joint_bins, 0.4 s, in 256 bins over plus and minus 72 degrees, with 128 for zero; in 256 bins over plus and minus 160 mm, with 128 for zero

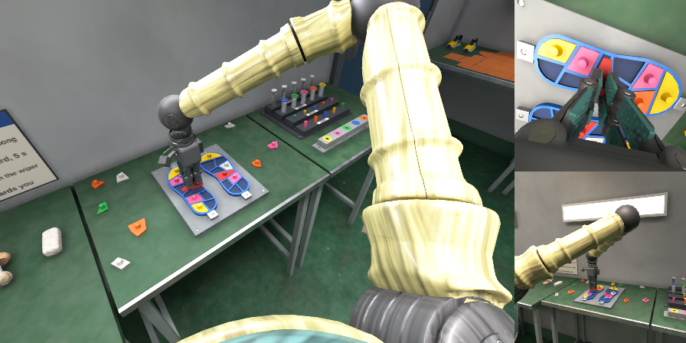R joints 123 38 46 112 -72 -61 -39, 689 -173 931, -1 1 -100, 99 13 -1, 7. Torso joints 627. Base. Camera 120 -45 1481, 61 -39 -69, -54 -84 0

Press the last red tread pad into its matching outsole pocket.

128 128 128 128 128 128 128 0 128 128 128 128
